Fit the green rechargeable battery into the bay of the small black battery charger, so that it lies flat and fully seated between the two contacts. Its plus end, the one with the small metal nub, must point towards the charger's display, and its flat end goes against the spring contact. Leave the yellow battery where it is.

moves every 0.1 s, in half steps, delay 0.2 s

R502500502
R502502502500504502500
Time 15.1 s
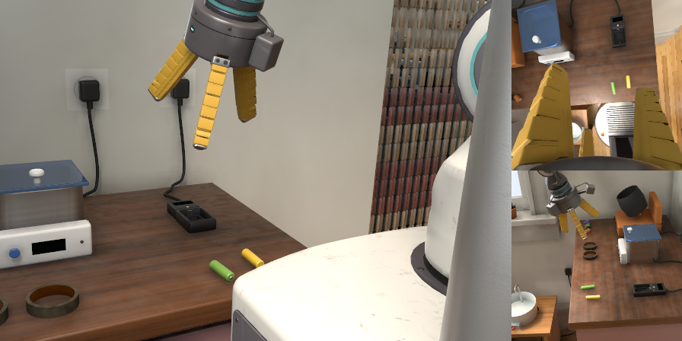C515 R483532421475593526580505560101e530426373

R503506504499510504500
R505516505496524511500
R509530507493544517500
R513540506490558524500
R517546507488564528492
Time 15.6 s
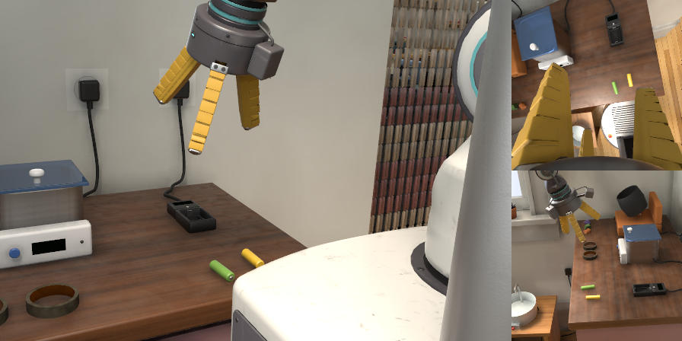C515 R484535421473592528587510548101e529427374

R517548507486568528500
R515548506485568531488
R515548506482568529500
R515548506480566529488
R511548506480566527500
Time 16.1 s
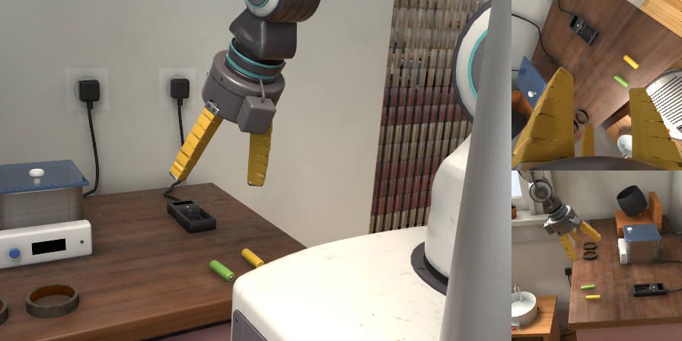C515 R487548423469588535592537487086e524432381

R509548507476566526487
R507550505471566519500
R505550505463566510487
R505548505460566502500
R505546503459564494500
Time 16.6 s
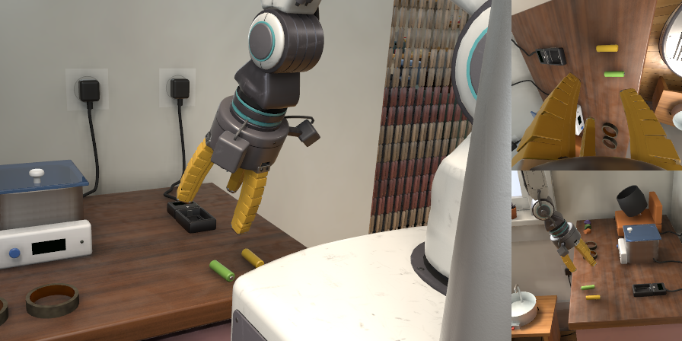C515 R489561424472590533555544429068e516441392

R503540504459556486500
R501532504463544482500
R500524502471530482500
R502518500479516485500
R502510500486506490500
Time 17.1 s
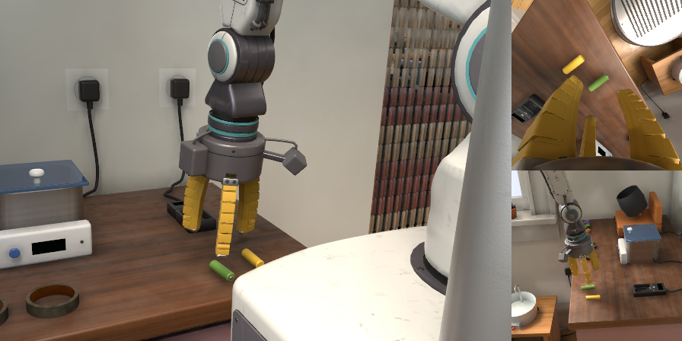C515 R490572425493599508512509401062e511450399

R502504500
R502502500
R502500500500500500500
hold
R500500502
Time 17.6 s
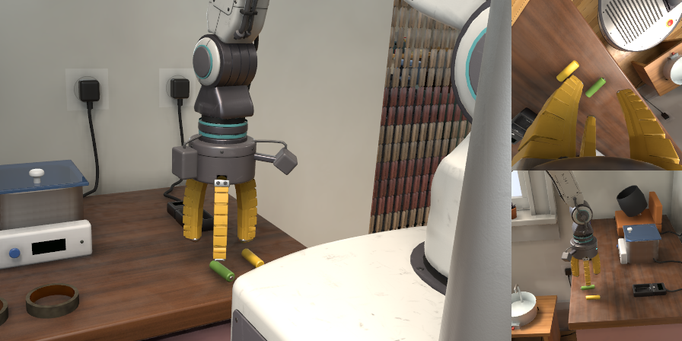C515 R490574425500600500507500400062e509454402

R500500502500500500476
R502504500
R502508500500498500500
R502516500
R502522500
R504524497
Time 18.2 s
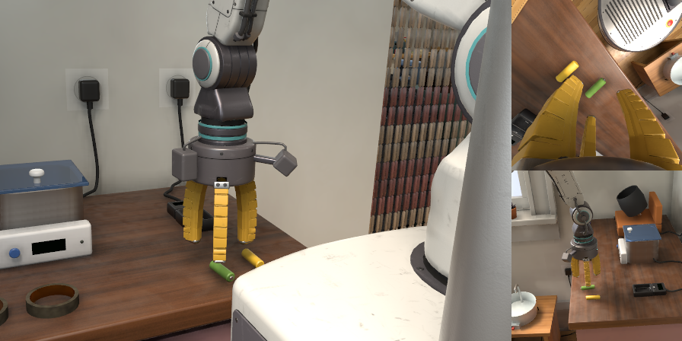C515 R490575425500600500508500400062e509455402

R502524498
R502524500
R502522502
R502518502
R500514500
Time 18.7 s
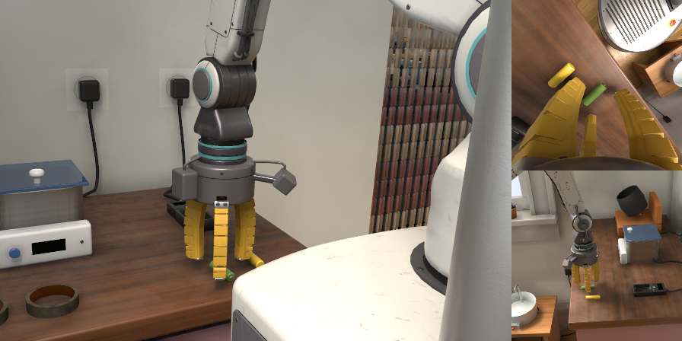C515 R490582424500600500508500400050e506459405

R500510500
R502506500
R502504502500500500490
R502504502500500500490
R502504502500500500490
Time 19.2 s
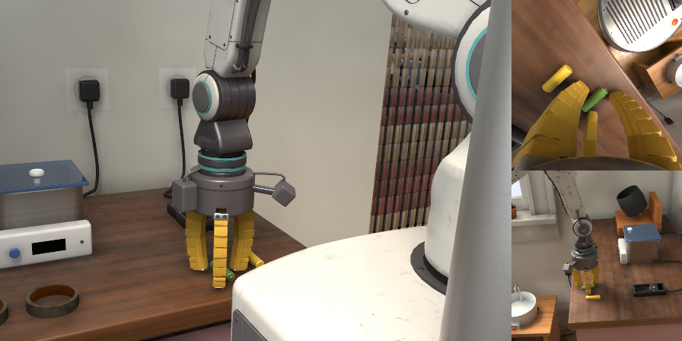C515 R490585424500600500508500400039e505462406

hold
hold
R502504502500500500490
R502504502500500500490
R502504502500500500490
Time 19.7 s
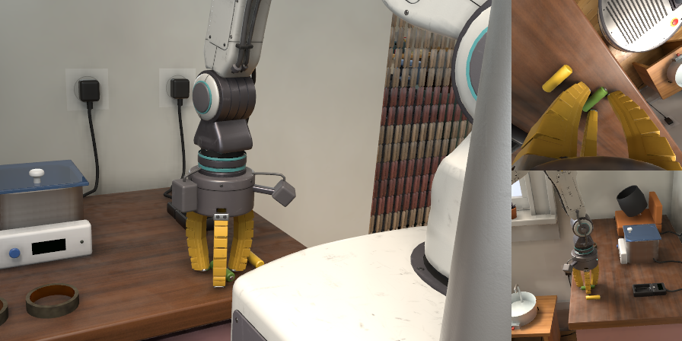C515 R490585424500600500508500400033e505462406

R502504502500500500490
hold
R502504502500500500488
hold
R500500502
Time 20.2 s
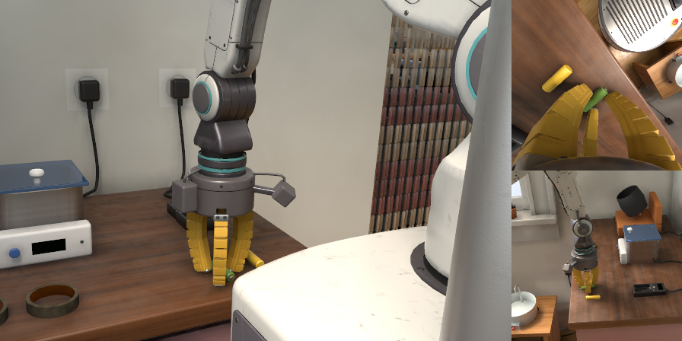C515 R490585424500600500508500400025e505462406

hold
hold
R502500500500500500492
hold
R502500500500500500504
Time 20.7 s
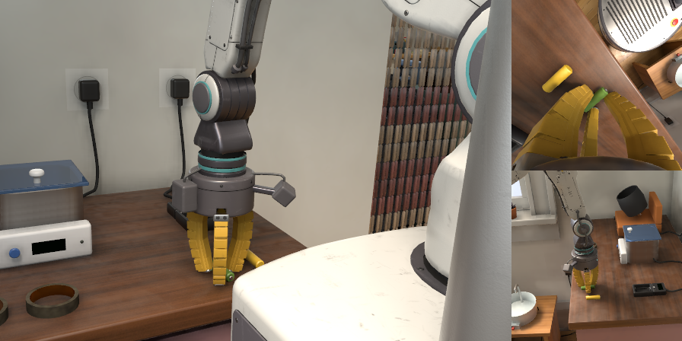C515 R490585425500600500508500400021e505462406

R502498500
R500494502500502502500
R499482504505508505500
R499470508509518509500
R498464514515538516500
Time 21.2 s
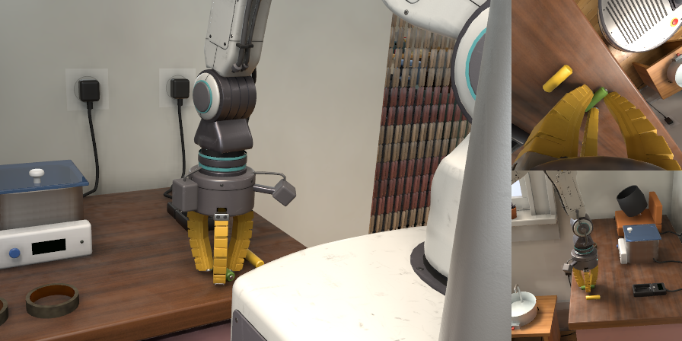C515 R490585425500600500507500400021e506462406

R495462523520558525500
R493464531521572533500
R490466538518576540500
R488472542515578542500
R491476546509576545500
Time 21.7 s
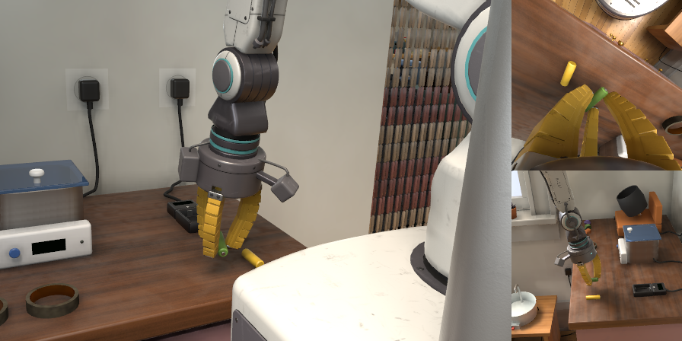C515 R489575429485597519465513407021e510453402

R489480548501574544500
R489486548492574542500
R489490548485572537500
R491492546481570535500
R491494548479570536500
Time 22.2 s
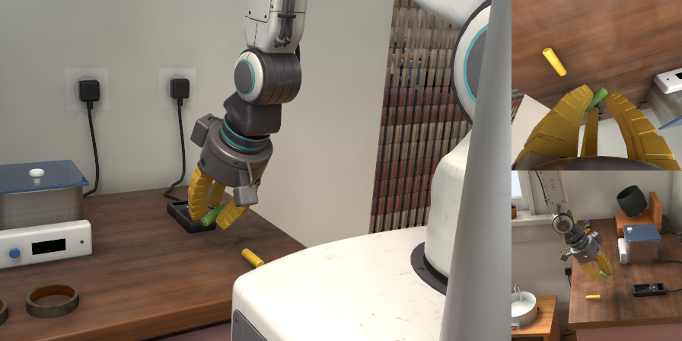C515 R485569442471586541411491456021e513452404

R491498548477572536500
R491500548477570536500
R491502548479570534500
R491504546474570530500
R491508546468570527500
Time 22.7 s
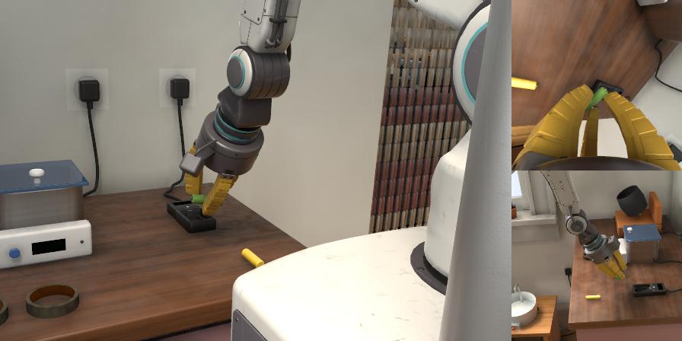C515 R482568455471585544412458523021e514455407

R491514546460572518500
R492518542455572511500
R495520535454570503500
R496522529457566497500
R497522521460554490500
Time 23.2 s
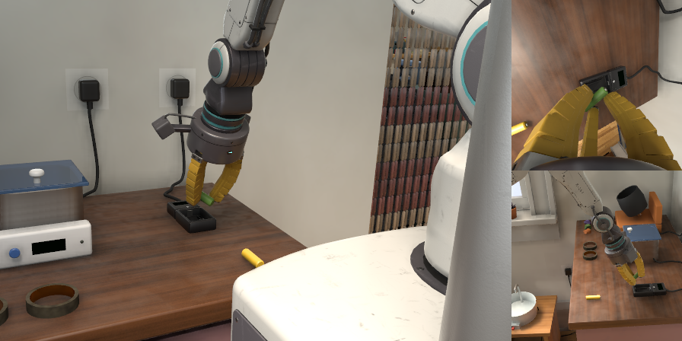C515 R479571467480592532459462583021e513463412

R500522512466542487500
R501518506476526488500
R502512502484512490500
R502506500491504495500
hold
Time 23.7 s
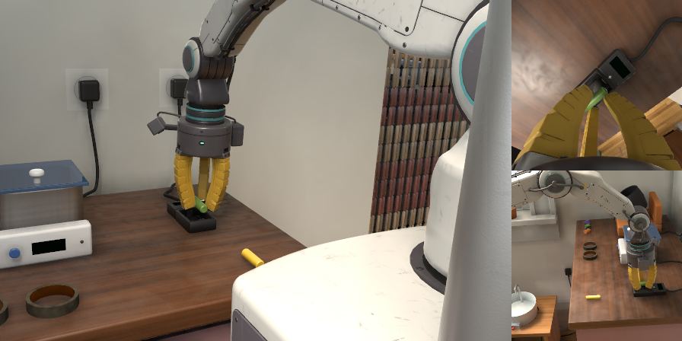C515 R479578472497600504501496600021e510483420

R500500500500500500500
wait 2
R502500500500500500500
hold
R500500500
R496500501
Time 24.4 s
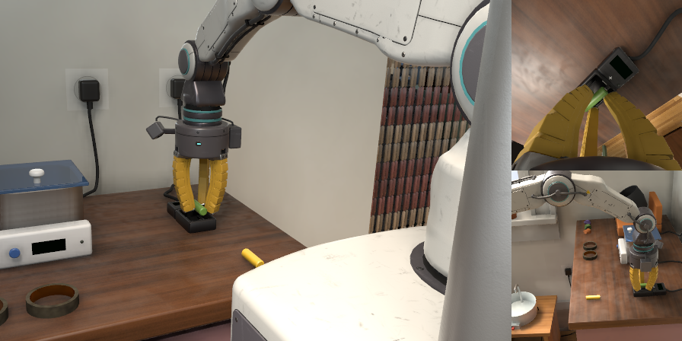C515 R479579472500600500503500600021e509487421

R496500499500498500500
R496502499
R498502500
R500504500
R502506500
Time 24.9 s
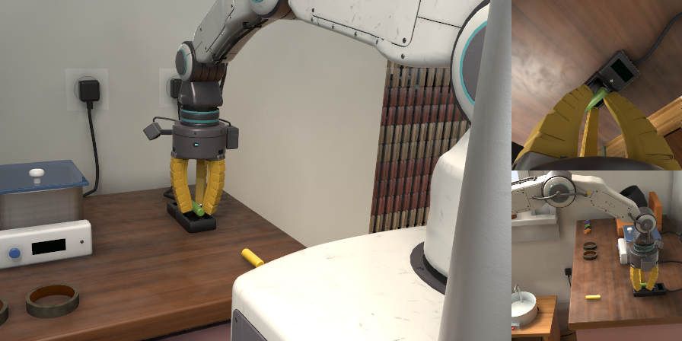C515 R477579472500600500502500600021e509488421

R502506500
hold
R502502500500500500510
R502502500500500500509
hold
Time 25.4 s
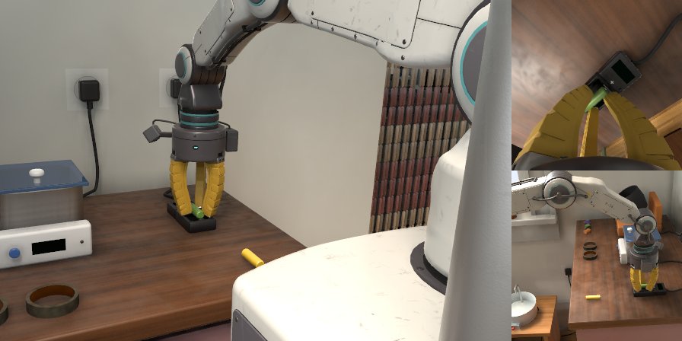C515 R477580472500600500502500600021e509489421

hold
hold
hold
R502502500500500500497
hold
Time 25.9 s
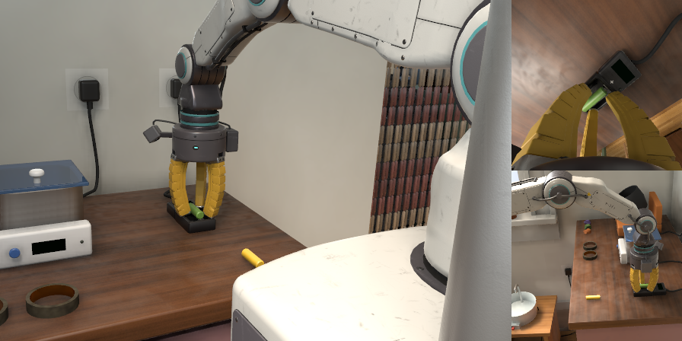C515 R477580472500600500502500600029e509489421

hold
hold
R502496500500500500508
R502488500500500500522
R504482501
R509480503
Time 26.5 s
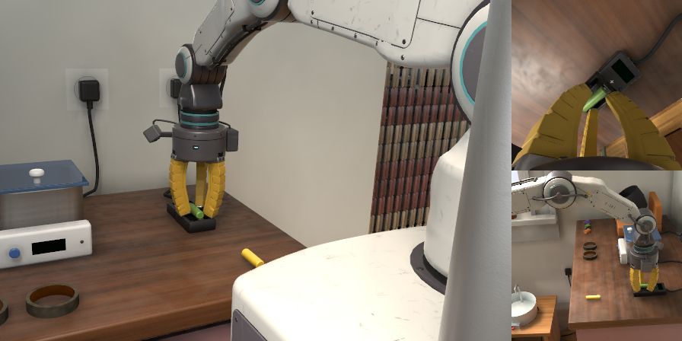C515 R478580472500600500502500600028e509489421

R515482508
R522486511
R524496510
R522502511
R518506509
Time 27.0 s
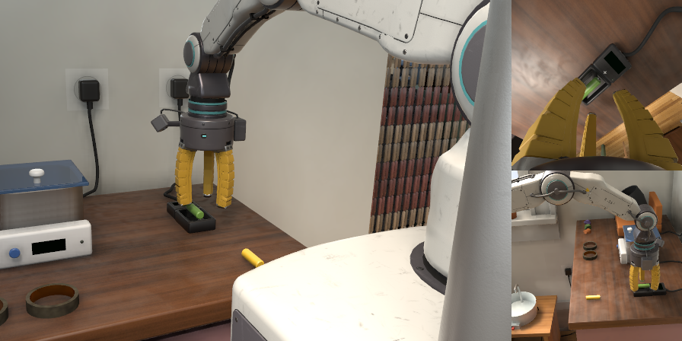C515 R481576474500600500502500600052e511486421

R511508504
R504510501
R502512498
R499514496
R497516496
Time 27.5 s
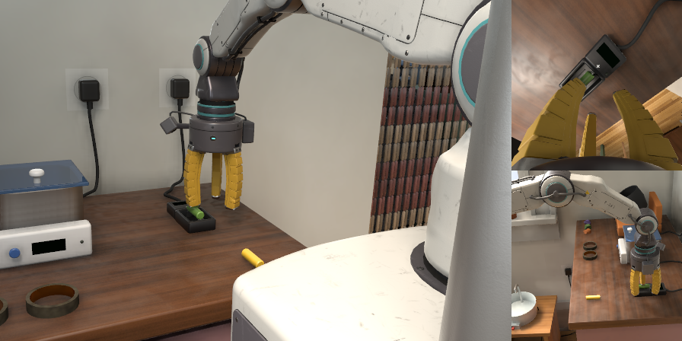C515 R484577475500600501502499600051e513487423

R500520498
R500522498
R502526498
R502528498
R504524497
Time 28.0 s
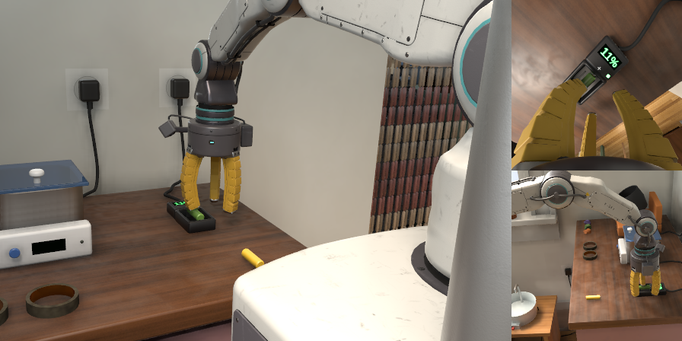C515 R483579475500600501502499600050e512488423

R504522497
hold
hold
hold
R504510497
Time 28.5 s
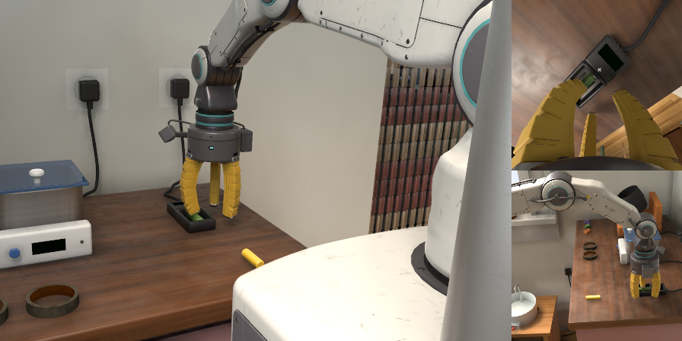C515 R483581475500600501502499600050e512489423

R504502497
R503482495
R505458491502500502516
R506438489511500506500
R510432484518500509532
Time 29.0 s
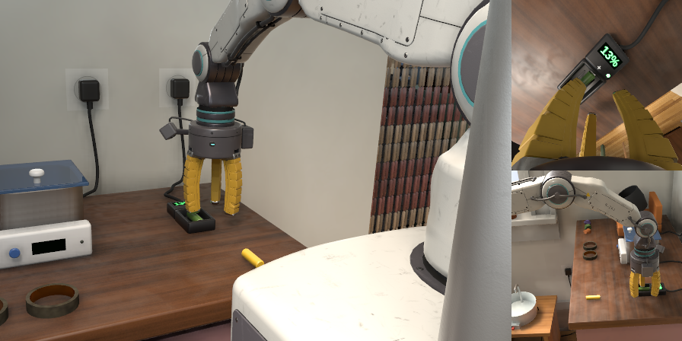C515 R484578475500600501502499600051e512488423

R513434480524500512500
R514436475529500516540
R518440471531500517538
R519444469533500517500
R517454469531500517500
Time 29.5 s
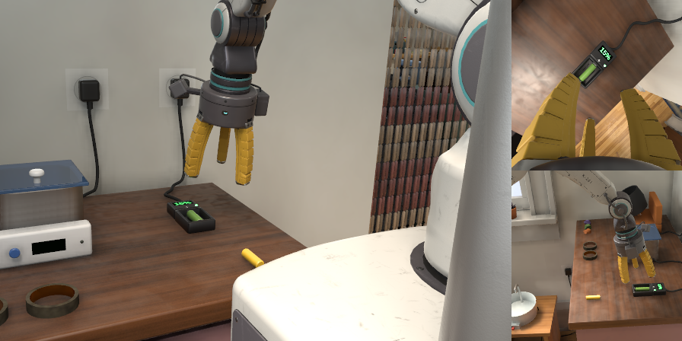C515 R486560470488597522504478598075e517461413

R516464473527500516500
R512478484520500511500
R507488493513500508500
hold
R500500500502500502500
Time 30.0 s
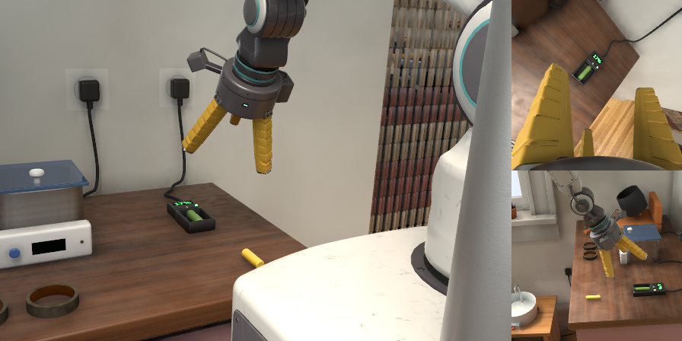C515 R490550463475586545508455589101e524444402

hold
hold
R502500500
hold
hold
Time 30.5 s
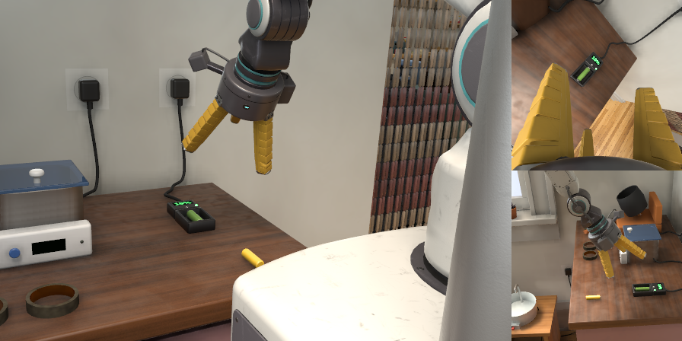C515 R490550463474584547509453588101e524444401

R504500501
hold
hold
hold
hold
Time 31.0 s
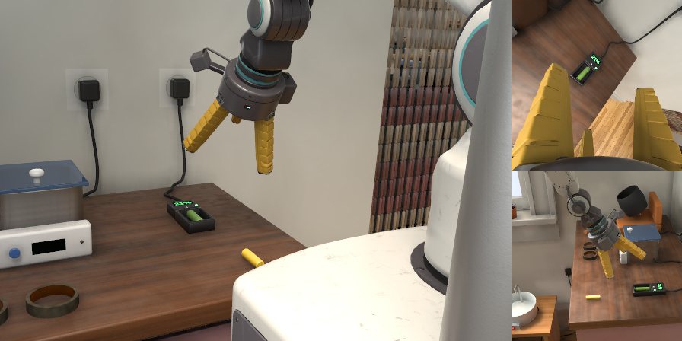C515 R490550463475584547509453588101e524444401

hold
hold
hold
hold
hold
